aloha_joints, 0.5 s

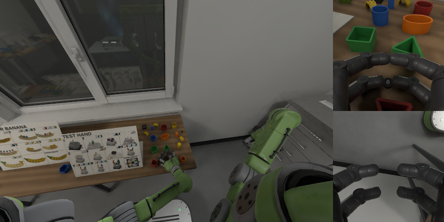R joints 50 -8 73 52 110 160 -45, 362 -529 190, 0 0 -100, -25 97 0, 23, tips 18 -19 131, 18 19 130, -18 19 130, -18 -19 130. L joints -65 -21 54 40 86 96 -14, 433 -27 21, 82 34 -46, 38 -92 0, 0, tips 19 8 130, 18 -5 130, -18 -13 131, -18 13 131. Torso joints 715. Base. Camera 112 -10 802, 68 -7 -73, -10 -100 0
[-1.132, -0.366, 0.940, 0.691, 1.509, 1.668, -0.250, 0.00, 0.019, 0.008, 0.130, 0.018, -0.005, 0.130, -0.018, -0.013, 0.131, -0.018, 0.013, 0.131, 0.869, -0.135, 1.271, 0.904, 1.920, 2.786, -0.778, 0.18, 0.018, -0.019, 0.131, 0.018, 0.019, 0.130, -0.018, 0.019, 0.130, -0.018, -0.019, 0.130, 0.715, 0.000, 0.000, 0.000]

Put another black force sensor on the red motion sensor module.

[-1.062, -0.500, 1.060, 0.814, 1.784, 1.512, -0.425, 0.00, 0.019, 0.007, 0.129, 0.018, -0.003, 0.129, -0.018, -0.010, 0.129, -0.018, 0.010, 0.129, 0.869, -0.134, 1.270, 0.904, 1.921, 2.785, -0.778, 0.18, 0.018, -0.019, 0.131, 0.018, 0.019, 0.130, -0.018, 0.019, 0.130, -0.018, -0.020, 0.130, 0.715, 0.000, 0.000, 0.000]
